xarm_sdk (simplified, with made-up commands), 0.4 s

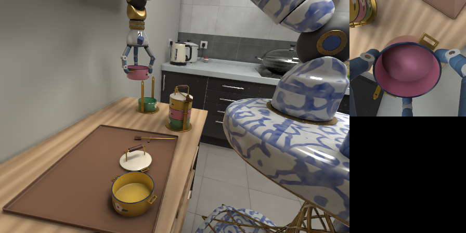R 642 102 228, -1 -1 -100, 84 54 -1, 89, tips 0 -54 147, 46 26 147, -44 24 147. Camera -4 553 375, 61 -67 -42, -71 -70 8
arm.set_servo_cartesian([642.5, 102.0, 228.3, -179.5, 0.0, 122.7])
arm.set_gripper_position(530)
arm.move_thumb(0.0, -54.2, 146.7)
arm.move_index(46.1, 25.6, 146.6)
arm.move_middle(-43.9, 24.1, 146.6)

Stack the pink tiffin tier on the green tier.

arm.set_servo_cartesian([688.0, 20.9, 218.5, -179.8, 0.5, 115.7])
arm.set_gripper_position(441)
arm.move_thumb(0.0, -24.3, 141.7)
arm.move_index(3.9, 2.3, 131.8)
arm.move_middle(-2.0, 4.1, 131.6)
